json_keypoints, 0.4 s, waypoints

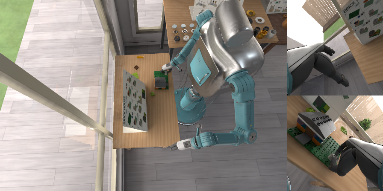R 256 -221 23, 0 0 -100, 98 -22 0, 4, tips 18 33 107, 18 58 108, 7 45 63. L 400 439 282, 0 0 -100, -100 0 0, 96, tips 15 12 123, 21 -106 124, 4 -106 125. Base. Camera 621 463 1332, -8 -37 -93, -97 26 -2
{"right": {"points": [255.6, -221.2, 143.1, 244.1, -218.3, 23.1, 267.3, -223.5, 23.1], "thumb": [18.4, 32.7, 106.7], "index": [18.3, 58.3, 107.9], "middle": [6.5, 44.6, 62.9]}, "left": {"points": [400.0, 439.1, 401.8, 341.8, 439.2, 281.9, 457.8, 439.1, 281.7], "thumb": [15.2, 12.0, 123.1], "index": [21.2, -105.6, 124.2], "middle": [4.1, -106.2, 125.3]}, "base": [0.0, 0.0, 0.000]}

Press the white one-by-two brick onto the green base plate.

{"right": {"points": [256.2, -221.7, 136.4, 246.6, -219.1, 16.4, 266.1, -223.7, 16.4], "thumb": [19.1, 44.1, 100.8], "index": [20.4, 46.9, 101.3], "middle": [6.6, 44.7, 62.8]}, "base": [0.1, 0.1, 0.000]}
